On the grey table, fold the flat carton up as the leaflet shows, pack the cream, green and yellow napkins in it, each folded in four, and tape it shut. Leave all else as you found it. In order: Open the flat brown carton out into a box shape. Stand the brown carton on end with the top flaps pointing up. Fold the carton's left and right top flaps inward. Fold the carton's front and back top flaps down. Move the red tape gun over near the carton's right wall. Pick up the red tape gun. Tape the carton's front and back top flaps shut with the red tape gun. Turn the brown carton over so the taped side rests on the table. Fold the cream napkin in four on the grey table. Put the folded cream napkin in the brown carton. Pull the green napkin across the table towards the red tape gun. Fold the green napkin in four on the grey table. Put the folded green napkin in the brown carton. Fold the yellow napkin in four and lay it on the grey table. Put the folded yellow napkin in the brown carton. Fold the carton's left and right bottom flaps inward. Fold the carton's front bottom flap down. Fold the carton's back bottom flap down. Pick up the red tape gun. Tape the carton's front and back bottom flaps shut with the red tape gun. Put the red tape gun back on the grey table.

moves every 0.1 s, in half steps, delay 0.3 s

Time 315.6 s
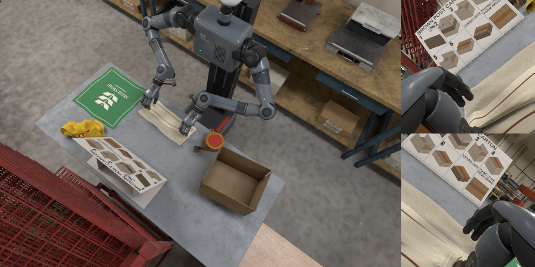C565 R441813445483596477443471423046t517515624i526578625m506577624r485578621e437768562 L495813406484596477556528578045t516484624i526422625m506422625r485422622e606772418

R516504494524500483500 L490502510524500483500
R515508496524500483500 L490506510525500481500
R512510496524498483500 L493510507524500480500
R508510496520498485500e489494466 L495510504520500485500
R502508497515500489500 L496506502515500489500
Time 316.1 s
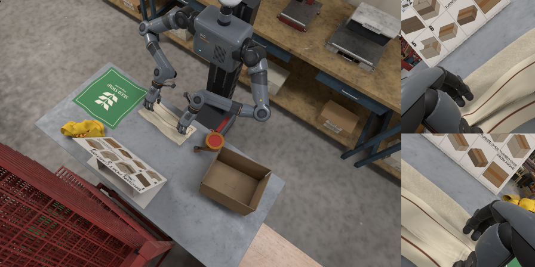C565 R447814444501600502441502420046t517515624i526578625m506577624r485578621e432768550 L492814410502600502559497581045t516484624i526422625m506422625r485422622e596771414

R500508500509500494500 L499508502
R500508500 L500510500503500499500
R502506501
L500502500500500500500
hold
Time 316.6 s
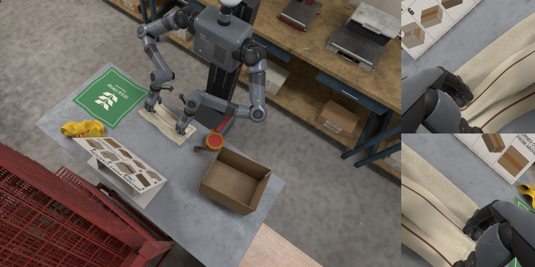C565 R448816444510598514442517420046t517515624i526578625m506577624r485578621e431768544 L492816411511598514558482580045t516484624i526422625m506422625r485422622e592772413

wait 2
R500500500
hold
R500502500
Li500500501
R500502500
hold
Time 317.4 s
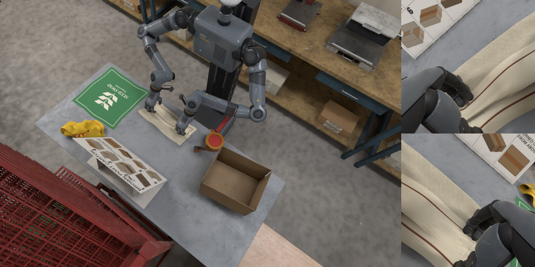C565 R449817444510599514442517420046t517515624i526578625m506577624r485578621e431768544 L492816411511598514558482580045t516484624i526422624m506422625r485422622e592772413

hold
R502502501501500498500 L502502501
R505502506 L505502506i500500499
R509500511 L509502511
R510500514 L510500514
R510500514 L510498514
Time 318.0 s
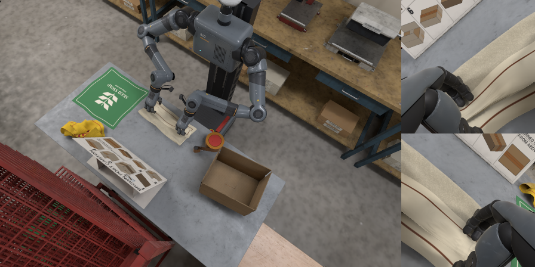C565 R449817444510598514442517420046t517515624i526578625m506577624r485578621e431768544 L492816411510598514558483580045t516484624i526422625m506422625r485422622e592772413

R510500514 L510498514
R511500515 L511500512
R511500515i500499500 L510500514
R510500514 L510500514
L506500509
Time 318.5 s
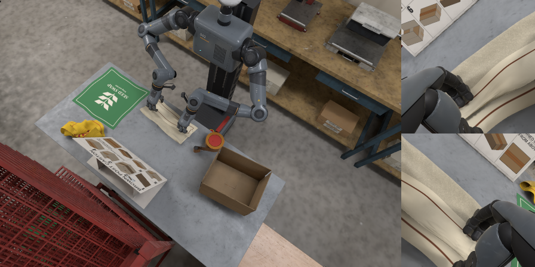C565 R452817448510598514442518420046t517515624i526578625m506577624r485578621e432768548 L495816415511598514558482580045t516484624i526423624m506422625r485422622e595772414

R501500503
L500500500
hold
hold
R500492500499500502500t500505500i500496500m500496500r500496500 L498492499499500502500t500495500i500504500m500505500r500505499
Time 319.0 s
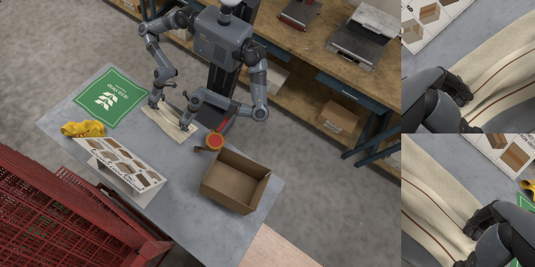C565 R453817450510598514442518420046t517515624i526577625m506577624r485578621e432768549 L496817417511598514558482580045t516484624i526423624m506422625r485422622e596773415

R499484497496502502500t500510500i499490500m500490500r501490500 L498484496t500490500i499509500m500510500r501511499
R497480493495502504500t500513500i499488500m500488500r501488500 L494480491495500504500t501488500i499511500m500512500r501512500
R492480490495500504500t500512500i499489500m500488500r501488500 L490480486494502505500t501488500i499511500m500511500r501511500
R487484484495500504500t500504499i500498500m500499500r501494500 L486484481494502505500t500496500i500504500m500506500r500505500
R485490480494500505500t501511497i499493498m500497499r501494500 L483492476495500504500t500497500i500504500m500504500r500503500
R483496479495500504500t500503500i500498500m500498500r500499500 L482496473495500504500t500497499m500502499
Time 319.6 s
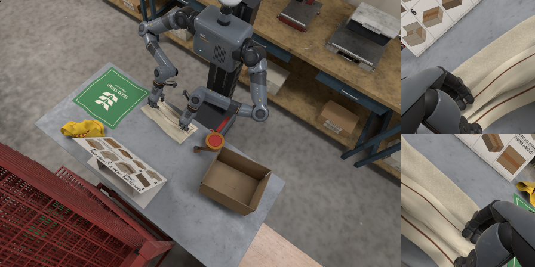C565 R452814449508599512441514420025t517526624i525567625m506567625r486567621e432767549 L495813416509599512558485580025t517474624i525432624m506433625r486433621e595772414

R481498478495500504500t501507498i500495499m500496499 L481496475495500504500t501489497i499506499m500504499r500501500
R480498479495500504500t501513495i499492497m500495498 L481498475495500504500t500498500i500501500m500501500
R482500480495500504500t500501500i500499500m500499500 L481500475495500504500t500493498i500503499m500502499
R482502480495500504500t500504499i500498500m500499500 L484502474495500504500t499504501i500499500m500498500
R483504479495500504500t499490503i500505502m500502501 L483504476495500504500i500499501
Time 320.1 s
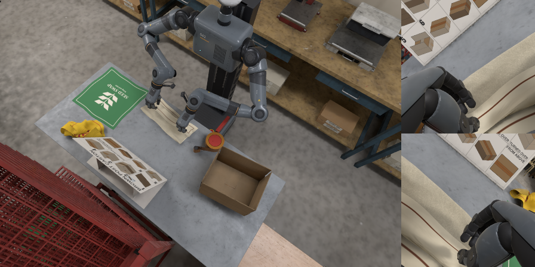C565 R448812443505600507441508420009t518536622i525560624m506562624r486562621e431767546 L490811409505600507559491580008t517464622i525439624m506440624r486438621e593771413

R485510480495500504500t499493502m500501501 L484510477495500504500
R488514482495500504500 L485516480495500504500e492498497
R494516491496500502500 L491518489
R498518499 L498518496
R499516502 L502516501
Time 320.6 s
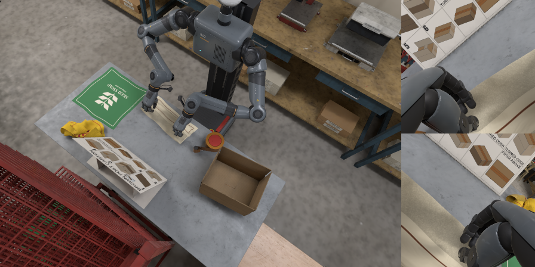C565 R443813438501600503441503420011t517534623i525560624m506561624r486562621e432769544 L486813402502600503559497580012t516467623i525438625m506438624r486438621e590771412

R500510500 L502510501
R500506500 L500504500
L500502500
hold
hold
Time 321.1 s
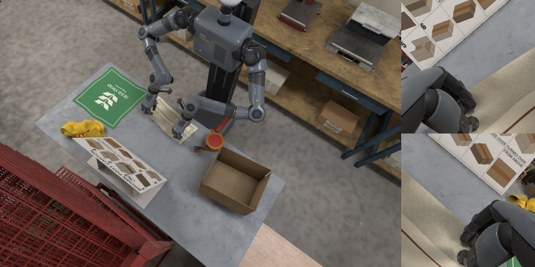C565 R442817437501600501441502419013t517532623i525561624m506561625r486562621e433770544 L485817401501600502559498580013t516467623i525438625m506438624r486438621e590772413

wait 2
L500500500
R500502500 L500502500
R502504501 L500504500
R502504501 L500504500
R500504500 L500504500
R500504500 L500506500
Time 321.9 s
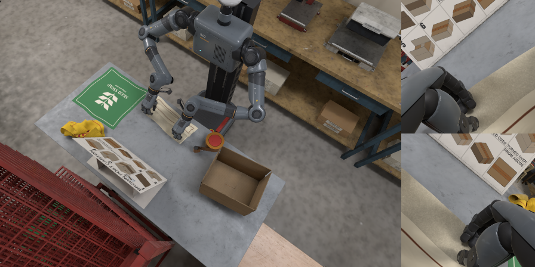C565 R442818437501600501441502420013t517532623i525561624m506561625r486562621e433770544 L485817401501600502559498580013t516467623i525438625m506438624r486438621e590772413

R500504500
hold
hold
Rt500497500i500504500m500503500r500503500 Lt500504500i500497499m500497500r500497500
R500502500t500491500i501509500m500510500r499508500 L501504503t500509500i501490499m500492500r499492500
R500504500t500486500i502516500m500518499r499513500 L502504504t500514500i502482499m500487500r499487500
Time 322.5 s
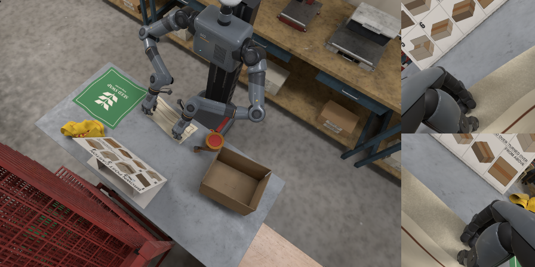C565 R442818437501600501441502420012t517532623i525561624m506561625r486562621e433770544 L485818401501600501559498581012t516467623i525439625m506438624r486438621e590772413

Rt500484500i502521500m500522499r499514500 L502502504t500516500i502477499m500484500r499486500
R500504500i502520499m500520499r499510500 L503504502i502480499m500485500r499489500
Ri501515499m500511500 L503504502i501486499m500488500
R500504500m500501500r500502500 Lr500498500
R500504500i500503500m500497501r500501500 L502504501i500498500m500495501
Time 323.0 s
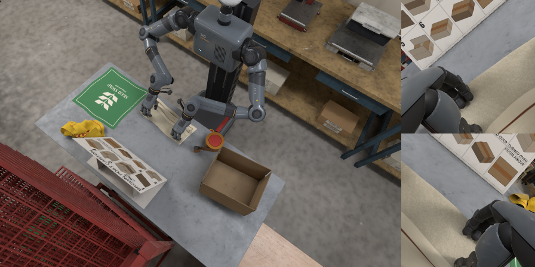C565 R443819437501600501441501419051t516516623i527581624m506584623r485578621e433770544 L485818402501600501559498580048t516484623i527416623m506422624r485422621e591772413

Rt500504500i500498501m500502501 L503506502i500503501
R502506501t501513499i499491501m500499501 L502504504t501493500i499506502m500499501r500501500
Rt502521497i499486501m500495501 L502506504t501485499i499511502m500503501
Rt502525494i499483499m500493500 L503506502t502477496i499514500m500507500
Rt500489501i500497500m500495501 L505506503t502478495i499515499m500508499r500502500
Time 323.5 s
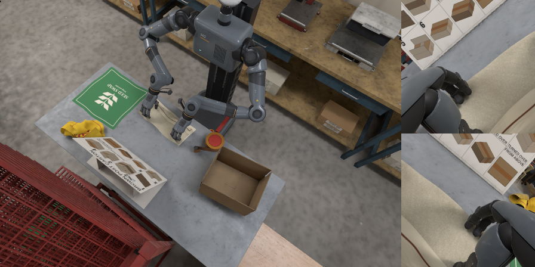C565 R443819437500600501441501419052t517518623i527586624m506586623r484580621e433771545 L486818403501600501559499581055t516486623i527413624m506415624r484420621e591772414

R501506503m500497501 L504506505t499513501i500502500m500502500r500499500
Ri501506501m500498501 L504506505i500496501
Rt499491501i500505501m500498501 Li501494501m500497501
Ri500502500 Lt500508501i501494501
Ri500501500
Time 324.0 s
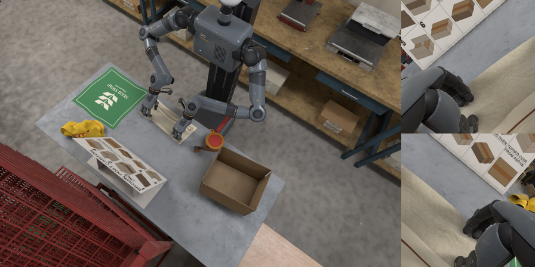C565 R443818437500600501441501419044t517519623i526578624m506581624r484580621e433771545 L486818404500600501559499581032t517473622i526425624m506422624r485421621e592773414

Li500495500
Li500495500
hold
Ri500499500 Li500496500m500499501
Rt500497500i500503500m500504501r500504500 Lt500504500i501493500m500495501r500496500
R501506503t500491500i501509500m500511501r499510500 L502506501t500510500i501486500m500488501r499491500
Rt500486500i501515500m500519500r499515500 L502506504t500515500i502480499m500480500r499486500
R501506503t500483500i502519500m500527499r499515500 L502506504t500517500i502476497m500474499r499484500
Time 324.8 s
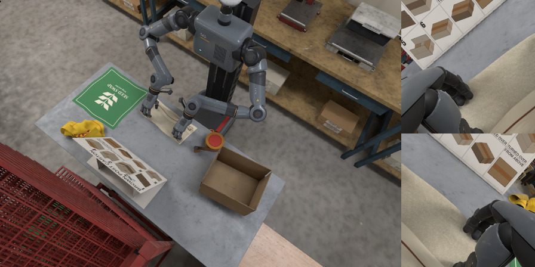C565 R443818437500600501441501419051t517513624i527580625m506580625r484580621e433771545 L487818404500600501559499580050t517486624i527419625m506420624r484420621e592773414

Rt500482498i502516499m500531497r499514500 L503506502t500517498i502481496m500471497r499484500
R500506500i501510498m500526496r499512500 L503506502t500512498i501494499m500475496r499490500
R502506501m500517496 L502506504i500502501m500484496r499493500
Rm500507498 L504502505i500504502m500494498
R502502504i500502499m500493502 L504502505i500504502m500505502
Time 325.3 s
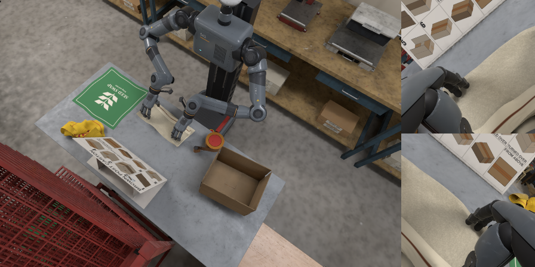C565 R443818438500600501441501419094t516493624i529602625m506606624r483599621e433771545 L487818405501600501559499581096t517506624i529391622m506393624r483400621e593773414

Rm500487504 L504504505m500512504
R501504503i500502499m500488503 L504504505i500504501m500513503
R501504503i500503499m500492502 L504504505m500511502
R502506504m500493502 L504506505m500509502
R503506502m500493502 L505508506m500507502
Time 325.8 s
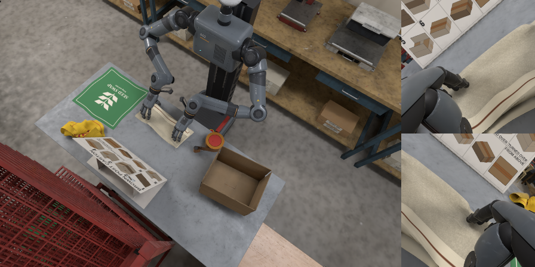C565 R444819438500600501441501420096t516487622i529604624m506613623r482606621e433771546 L488818406501600501559499580096t517513622i529394623m506385623r482393621e594773415

R503506502i500501500m500492502 L505508506i500497499m500507502
R503506502m500492502 L505506506i500496499
R504506505m500492502 L505506506i500495498m500507502
L504508505
R502506504m500493501 L504508505
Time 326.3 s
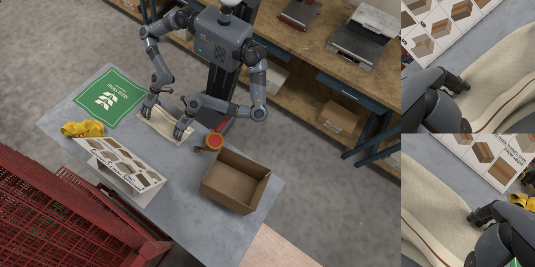C565 R444819439500600500441500419096t516487622i529607623m506610624r482607621e433771546 L489818407500600500559500580096t517513622i529398625m506391624r482393621e594773415

R502506504m500493501 L505506506i500500501
hold
Lm500506501
Lm500506501
R501508503m500496501
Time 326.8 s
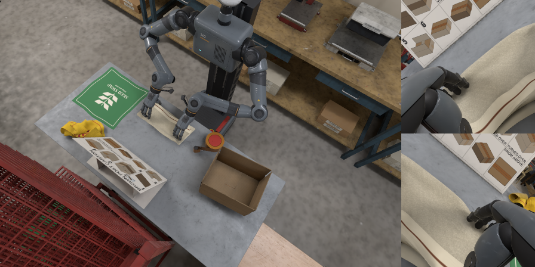C565 R444818439500600500441500419096t516487622i529607623m506606624r482607621e434771547 L490818408500600500559500580096t517513622i529393623m506392625r482393621e595774415

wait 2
Rm500497501
R502506501 L502506501
R502496501 L502496501
R501484503 L502484501
R499478502i500499500m500499501 L501478498m500503501
R500480500m500503499 L500480500m500497499
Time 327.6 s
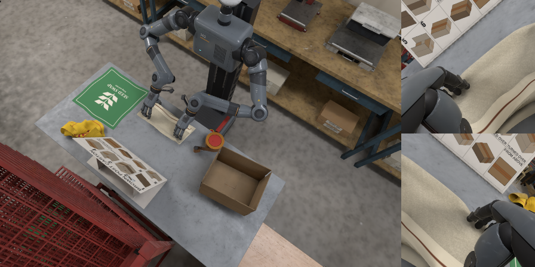C565 R445818440500600501441501419096t516487622i529607623m506605625r482607621e434771547 L490818409501600501559499580096t517513622i529395624m506395625r482393621e595774415

R500488500 L500488500m500495499
hold
Rm500501500
L500500500m500499500
Rt500502500i499494501m500497500r500498500 Lt500492502i500502501m500502500r500502500
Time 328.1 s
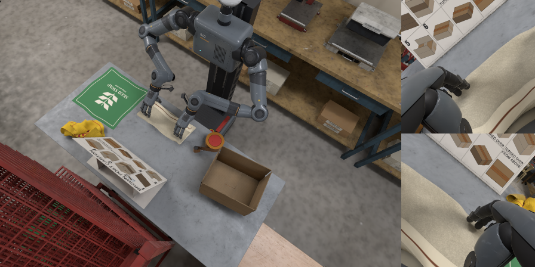C565 R445814440501600501441502420096t516487622i529606623m506606624r482607621e433769547 L490814409501600502559498580096t517513622i529395624m506394625r482393621e595773414

R499500497t500507502i499487502m500491500r501493500 L498500499t500486502i499508501m500508500r501507500
Rt500511501i498484501m500488500r501489500 L497500498t500483502i499511501m500512500r501511500
R499502497t500515501i499487500m500488500r501489500 L496500495t500488500i499511500m500512500r501511499
R499502497t500513500i499489500m500488500r501489500 L496500495t500491499i499510499m500512500r501511500
R499500497t500512500i499488500m500488500r501489500 L496500495t500490500i499510500m500512500r501511500
R499500497t500513500i499488500m500488500r501489500 L496502495t500487500i499511500m500512500r501512500
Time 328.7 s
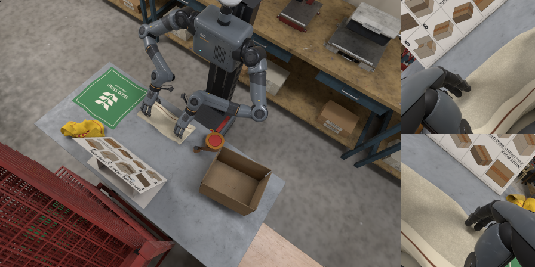C565 R445814439501600501441502420081t517496624i528591625m506597625r483597621e433769546 L490814408501600502559498580077t517498624i528405625m506403625r483402621e594773414

R498500496t500513500i499488500m500488500r501489500 L495502497t500487500i499512500m500512500r501511500
Rt500511500i500495500m500488500r501489500 L495500497t500490500i499511500m500512500r501512500
R499502497t500509500i500495500m500493500r501488500 L496500495t500501500i500501500m500501500r501507500
R499502497t500503499i500496499m500499499 L496500495t501493498i500505499m500503499r501508500
R499500497t500499500i500498500m500498500r500498499 L495500497t500499500i500505500m500504500r500503500
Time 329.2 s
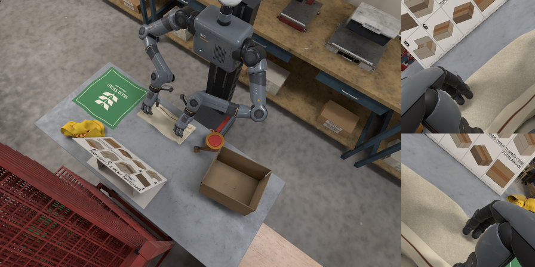C565 R444815438501600501441502420043t517516624i526573625m506578625r484580621e433770545 L488814407501600502559498580042t517481624i526423625m506421625r484420621e593773414

R499500497t500502500m500497500r500499499 L495500497t500497500m500505500r500504500
Rt501508499i500496500m500497500r500499500 L495500497500498500500m500504500
R499502497t500501500i500499500m500499500 L496502495t500491499i500505499
Rt500503500i500498500m500499500 L496502495t500499500i500500499
R499500497t500498500i500502500 L496500495t500501500i500499500
